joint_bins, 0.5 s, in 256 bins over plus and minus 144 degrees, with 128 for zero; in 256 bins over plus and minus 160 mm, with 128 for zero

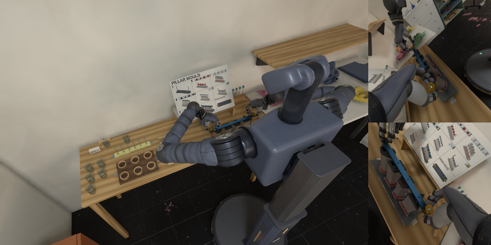R joints 47 67 -70 125 43 -52 38, 446 -213 153, -1 -1 -100, 88 47 -1, 27, tips 14 26 124, 24 68 125, 6 68 125, -10 43 56, -22 42 51. L joints 48 40 -59 103 87 -72 -48, 448 91 156, 0 1 -100, 13 99 1, 26, tips 16 -26 124, 24 -67 125, 6 -68 125, -10 -43 56, -22 -42 51. Torso joints 792. Base. Camera -286 487 1097, 66 -20 -72, -37 -93 -8

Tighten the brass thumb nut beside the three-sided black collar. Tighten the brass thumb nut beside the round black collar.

137 127 122 116 169 131 67 73 128 127 128 128 128 128 128 128 128 128 128 128 128 128 128 114 127 137 144 89 127 183 71 128 128 128 128 126 128 128 128 128 128 129 130 128 129 129 128 128 128 128
